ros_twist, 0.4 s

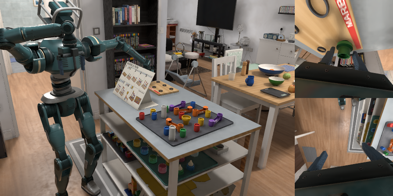R 443 -187 431, 0 0 -100, 0 100 0, 110. L 53 806 59, -29 41 -86, -82 -57 0, 56. Base. Camera 1546 -836 779, -63 68 -38, 74 68 1

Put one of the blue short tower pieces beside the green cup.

right_twist: {linear: {x: 0.000, y: 0.000, z: 0.000}, angular: {x: 0.00, y: 0.00, z: 0.00}}
right_gripper: {position: 0.110}
left_twist: {linear: {x: 0.016, y: -0.007, z: 0.077}, angular: {x: -0.02, y: -0.01, z: -0.02}}
left_gripper: {position: 0.056}
cmd_vel: {linear: {x: 0.000, y: 0.000}, angular: {z: 0.000}}
